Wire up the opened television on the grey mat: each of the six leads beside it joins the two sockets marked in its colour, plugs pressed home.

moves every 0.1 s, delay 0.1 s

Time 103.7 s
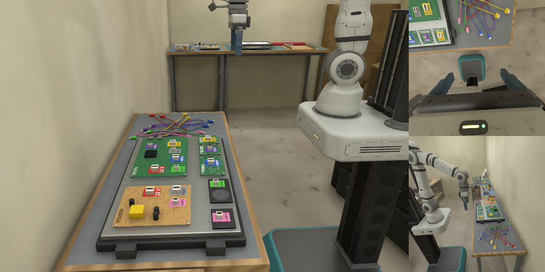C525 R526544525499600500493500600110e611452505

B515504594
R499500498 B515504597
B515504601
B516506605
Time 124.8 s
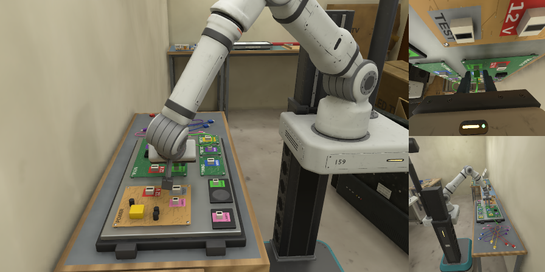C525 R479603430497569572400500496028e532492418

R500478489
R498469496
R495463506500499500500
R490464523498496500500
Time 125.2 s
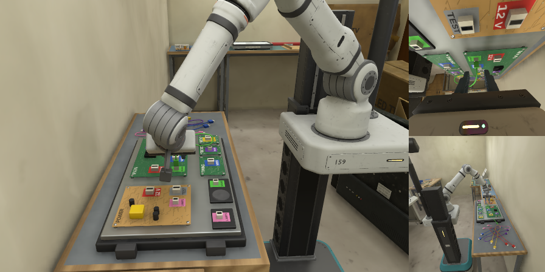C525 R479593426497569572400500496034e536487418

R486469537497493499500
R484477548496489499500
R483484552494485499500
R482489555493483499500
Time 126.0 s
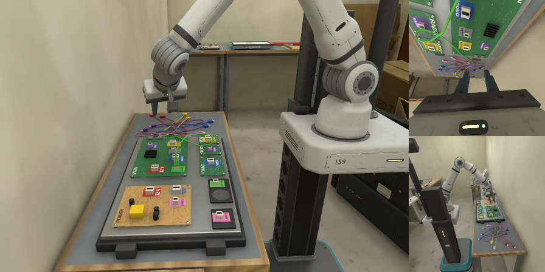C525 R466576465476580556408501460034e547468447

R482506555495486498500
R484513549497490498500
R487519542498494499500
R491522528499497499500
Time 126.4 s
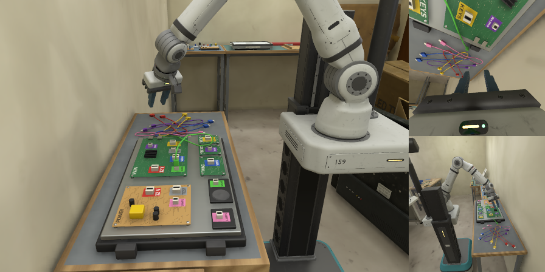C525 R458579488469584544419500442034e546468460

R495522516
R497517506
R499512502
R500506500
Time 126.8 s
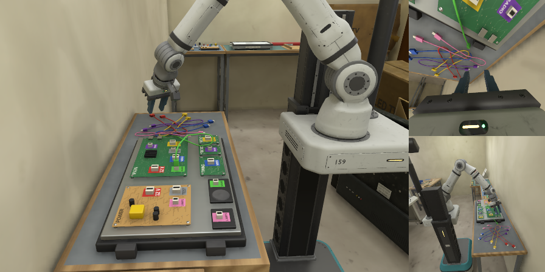C525 R455588497469585542420500440034e540473465

R500503500
hold
hold
hold
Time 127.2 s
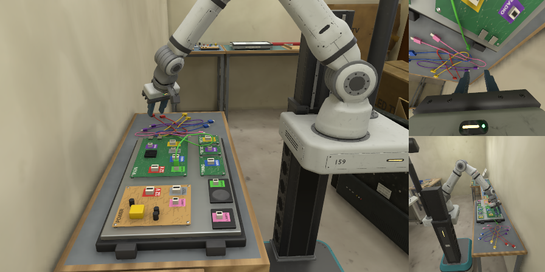C525 R455590497469585542420500440034e538474465

R501496499500501500495
R501492500500504500500
R501492500498512499500
R501495501496520498500
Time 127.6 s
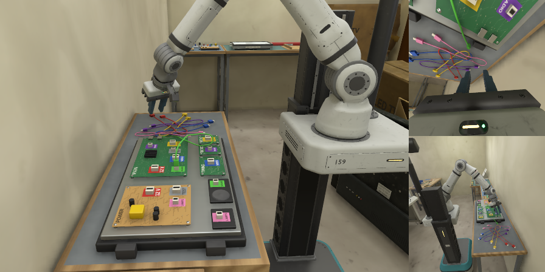C525 R456588497471585543417500444029e539474465

R502497501495528497500
R502497501494535498500
R502499501493538499500
R502500501492539499500
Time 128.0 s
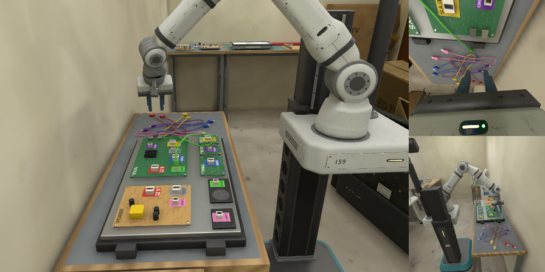C525 R456586497493590544401499486029e535477465

R503501501492540500500
R502501501492540502500
R502502502493539503500
R502503502493539504500
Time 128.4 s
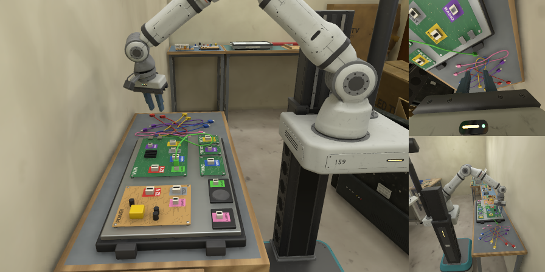C525 R457587498514595529411500545029e528484469

R502504501494539506500
R502503501495539506500
R503504501496539507500
R502505501497539508500
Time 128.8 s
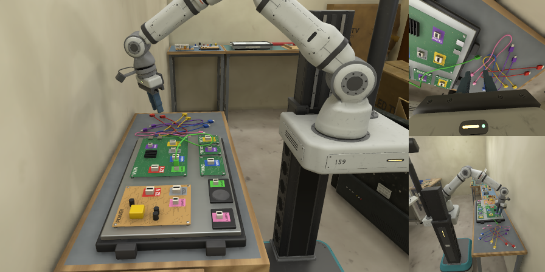C525 R458588498518598510451500587029e527487474

R502505501498539508500
R502506501499539508500
R502507501500539508500
R502508501502538508500
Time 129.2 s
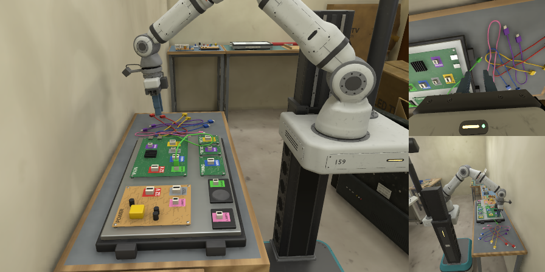C525 R459591499508600499509500600029e530485478

R502510501503538507500
R502512501504537507500
R502515502504535506500
R502518502504531505500
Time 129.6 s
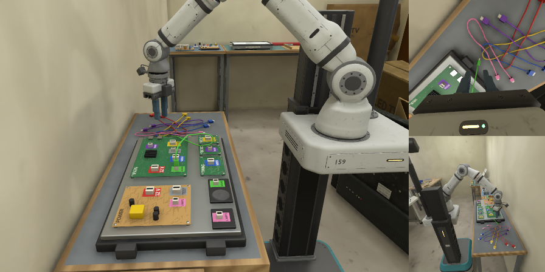C525 R460596499497600502561500579029e533482478

R502523501503522503500
R502525501502512501500
R500520501501505501500
R500514500
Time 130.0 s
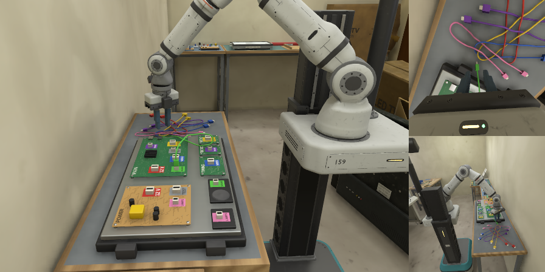C525 R460606500495600507581500559029e530484478

R500507500
R500503500
R500501500
hold
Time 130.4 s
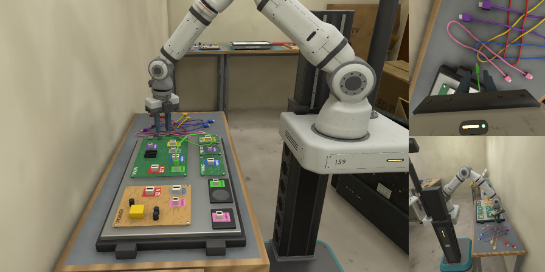C525 R460609500494600507581500559029e528486479

hold
R500501500502501500492
R500503501504503500500
R500505501508505500500
R499506502511507501500
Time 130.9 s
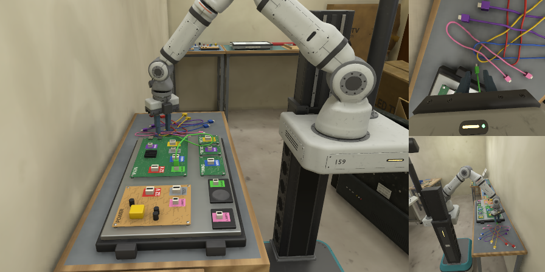C525 R460609500495599510582499557029e528487478

R498507502512508501500
R498506502511507501500
R499505503508505501500
R498507503505504501500
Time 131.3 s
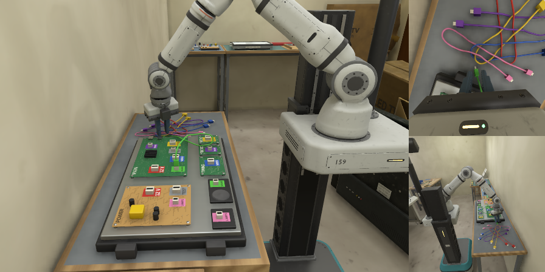C525 R460611501495596527588491547020e526488473

R498508504
R498508504501501499500
R498508504501501499500
hold
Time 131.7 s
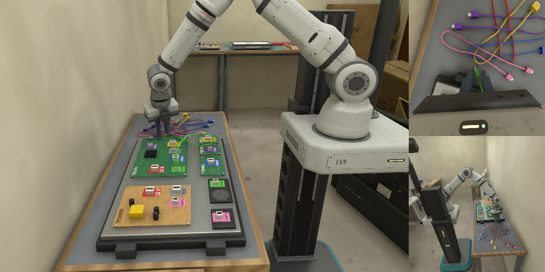C525 R460611501495595531589490544020e525488472

hold
R499510504500501499500
R500513505500502498500
R501518505
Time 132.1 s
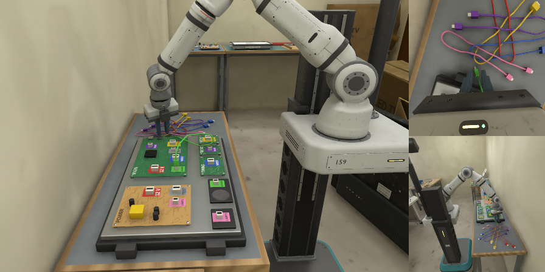C525 R460611501495595530589491544020e525488472

R502523505
R503525505500501497500
R502526505500501496480
hold
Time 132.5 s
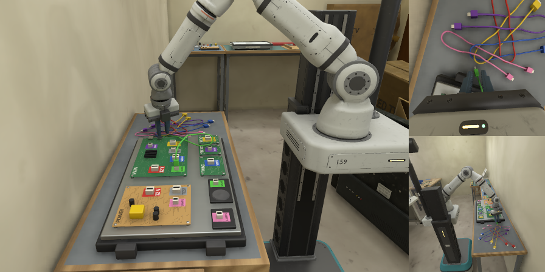C525 R460611501494595529590492544020e525488473

hold
hold
R510525509
hold
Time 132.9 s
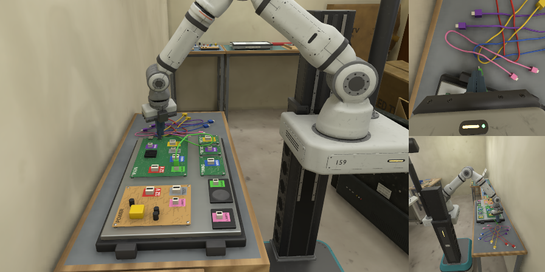C525 R458612499493596529590494544000e525489472

hold
hold
R512525510502501494529
hold
hold
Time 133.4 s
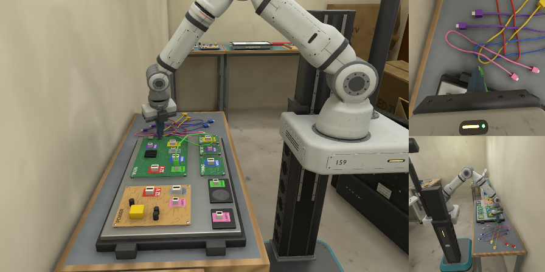C525 R458612499492596529590494544000e525489472

hold
hold
hold
R496503501500500499500
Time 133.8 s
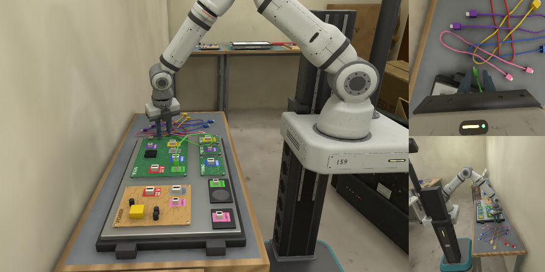C525 R461611501494596529590493544026e525488473

hold
R496504501501500499497
R502503500
hold
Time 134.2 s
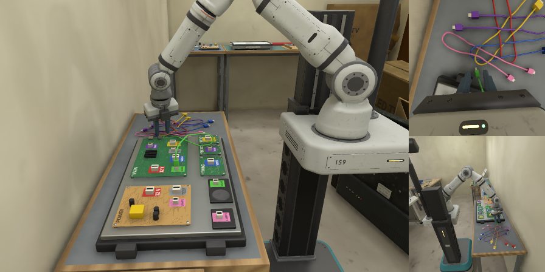C525 R459611501493596529590493544026e526488473

R503503501500500499496
R503502501496500499500
R503500503491500498500
R502502505488499497500
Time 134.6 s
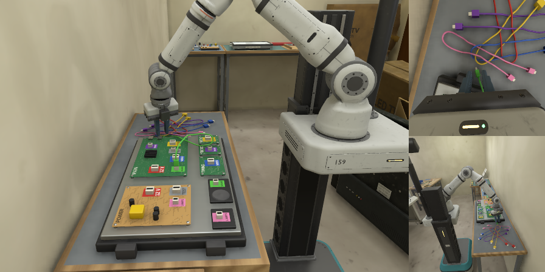C525 R460611501494597525590495544022e526488473

R500504506487499497500
R499508504491500499500
R500512501496500500500
R500512499
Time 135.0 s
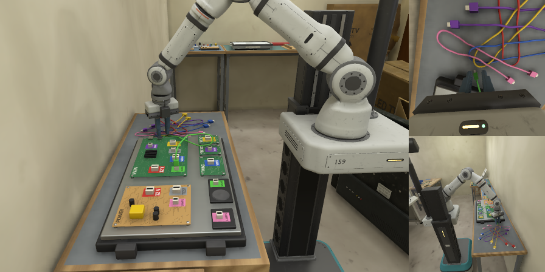C525 R460614503496599510589499545022e526490480

R501510500
R503506501
R506503500
R507501500
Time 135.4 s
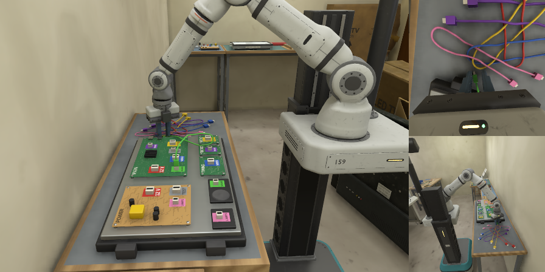C525 R461618503496599509589499545022e524492481

R508500500
R506500500
R504500499
hold
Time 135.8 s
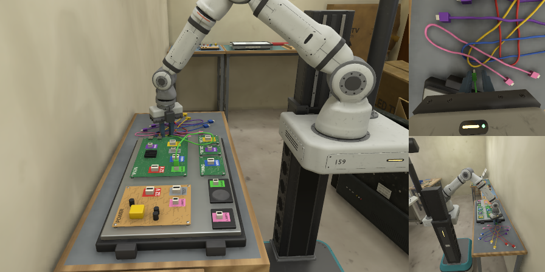C525 R463618503496599509589499545022e525491481

hold
hold
hold
hold
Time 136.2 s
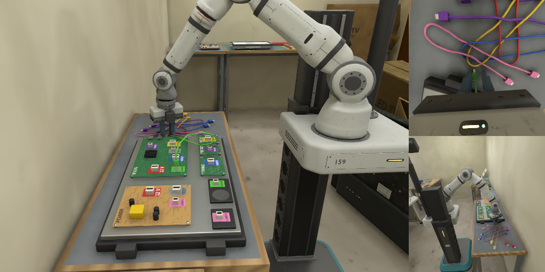C525 R464618503496599509589499545022e526490481

R499500499
R499500498501500500500
R500499498504502502500
R501499498507504504500
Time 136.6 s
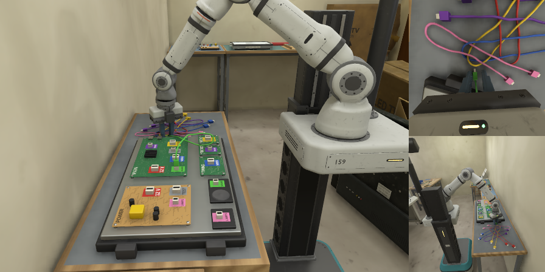C525 R463618503496599511589499545022e525490480

R501499498505503504500
hold
R500500500
R500500500500500500478
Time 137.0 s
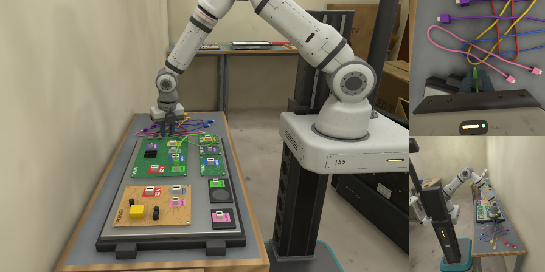C525 R464617502492598517591500542022e526489478

hold
hold
hold
hold
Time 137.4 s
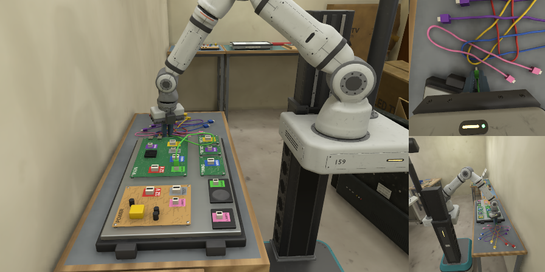C525 R464617502492598517591500542009e526489478

hold
R500495500
R501488499
R503477495
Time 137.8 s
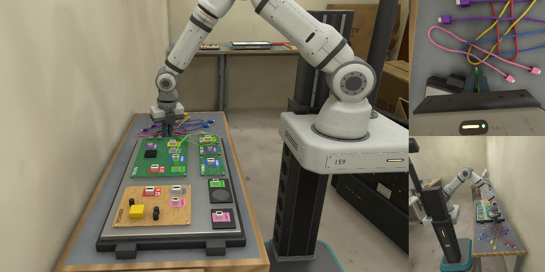C525 R464616502492598517591500542009e527488478

R505468489500499499500
R510463478498497498500
R514461467495495497500
R519465460491490495500
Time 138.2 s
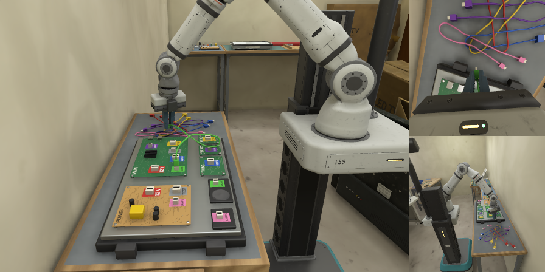C525 R467602495493599514590500545009e534480474

R521472455488485493500
R522478454486482490500
R522481453484480488500
R521484454484478485500
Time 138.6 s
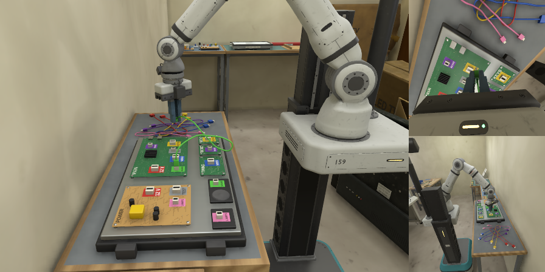C525 R476590476503600497577499564009e543471468

R520486455485477484500
R520488455486477482500
R521490455487477481500
R521491455489477480500
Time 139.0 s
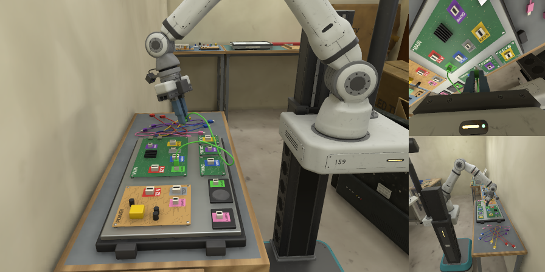C525 R485584456531593482551499586009e541472463

R521492455491477479500
R522493454493477479500
R522495452495478480500
R523499450497481482500
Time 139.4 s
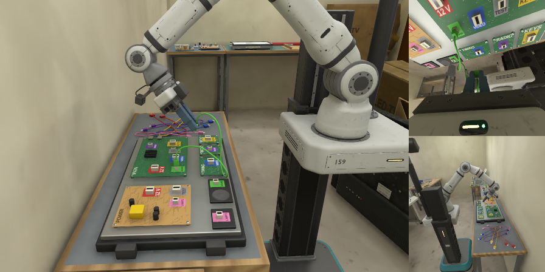C525 R495581436563577489518500598009e533479453

R524503449499484484500
R522511455500489489500
R518519463499494495500
R512523476499498498500
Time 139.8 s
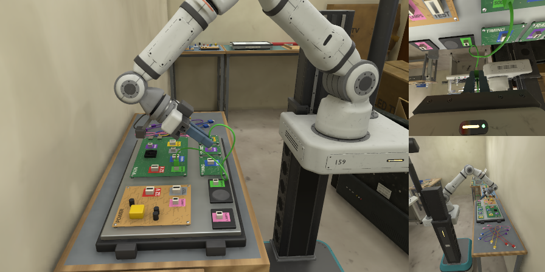C525 R504584416578562503496499600009e527488437

R506523488
R502518495
R501512499
R500506500
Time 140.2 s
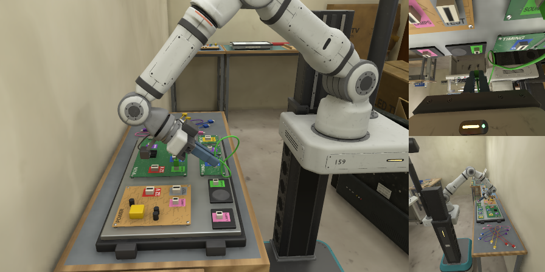C525 R507592411579561503496500600009e525493432

R500503500
hold
hold
hold
R499503501
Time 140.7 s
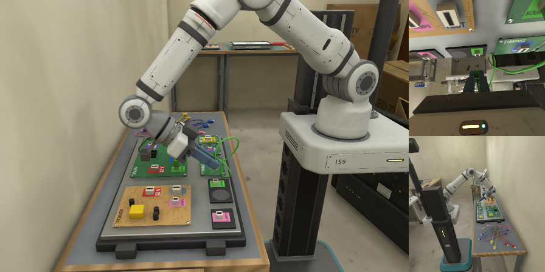C525 R507594411579562503496500600009e524494431

R499506501
R499509501500501500500
R499510502
R499509502
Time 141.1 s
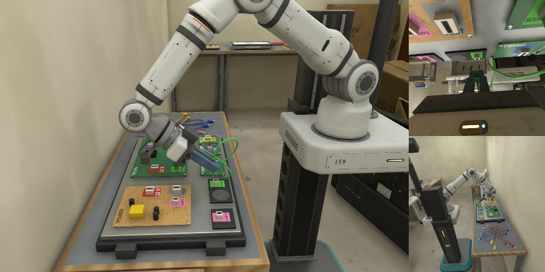C525 R507597411579562503496500600009e523495431

R499507501
R501507501
R502507501
R502506500
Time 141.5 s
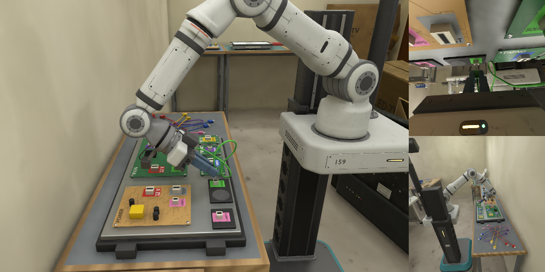C525 R507600412579562503497500600009e522498431

R502505500
R501506500
R500506500
R500504500
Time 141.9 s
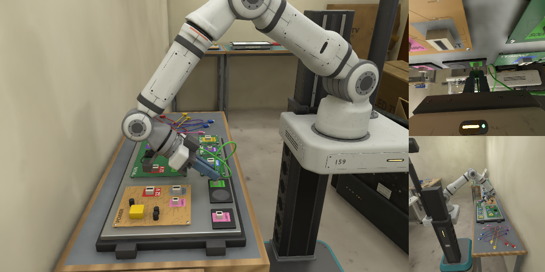C525 R507602412579561503497500600009e521499431

hold
hold
R500506500
R500509500
R500508500
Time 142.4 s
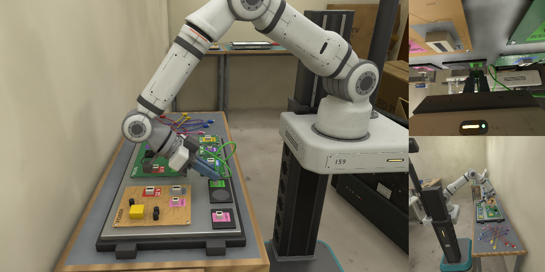C525 R507603412579561503497500600009e521500431

hold
hold
R500508500
R500509500
R500510500
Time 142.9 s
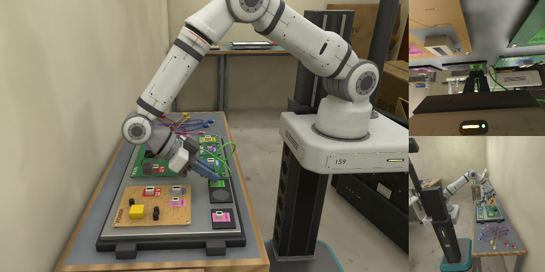C525 R507604412579561503497500600009e520500431

hold
hold
R500507500
R500504500
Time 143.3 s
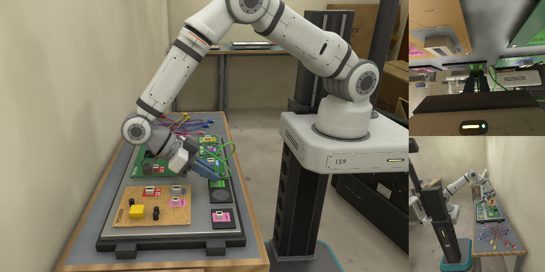C525 R507604412580560503497500600009e520501431

R500501500
R500498500
hold
hold
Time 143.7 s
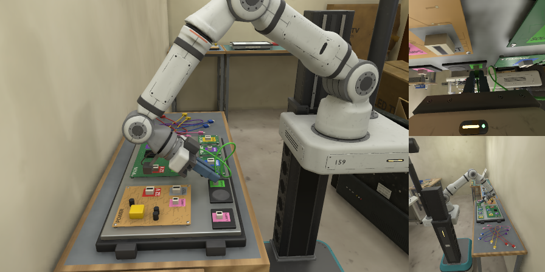C525 R507604412578562503497500600009e521500431

R500499500
R500499500500500500510
R500500500500500500506
hold
hold
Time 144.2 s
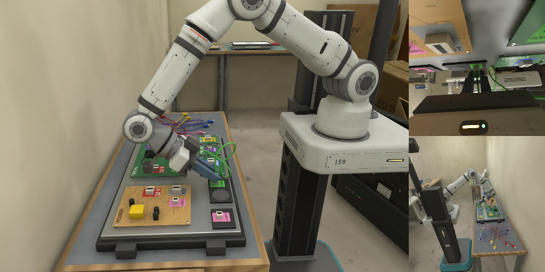C525 R507604412578562503496500600018e521499431

R500500500
R500498500
R500496500500500500485
hold
